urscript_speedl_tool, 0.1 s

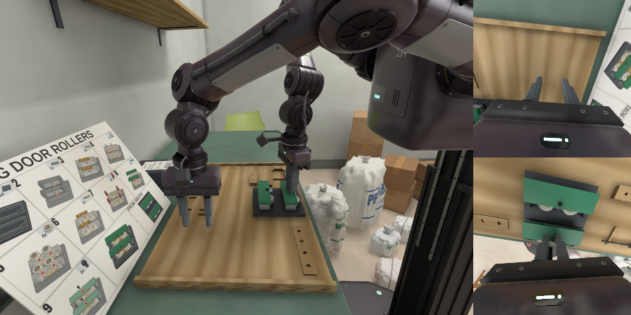R 144 334 614, 0 100 0, -20 0 98, 14. L -98 317 446, 0 100 0, -100 0 6, 40. Base. Camera 1221, -1 36 93, 100 4 0

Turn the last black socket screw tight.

speedl(in_tool([-0.001, -0.004, 0.003, 0.01, 0.03, -2.05]), a=5) # right
rq_move(222) # right
speedl(in_tool([0.000, 0.000, 0.000, 0.00, 0.00, 0.00]), a=5) # left
rq_move(163) # left
set_base([0.000, 0.000, 0.00])
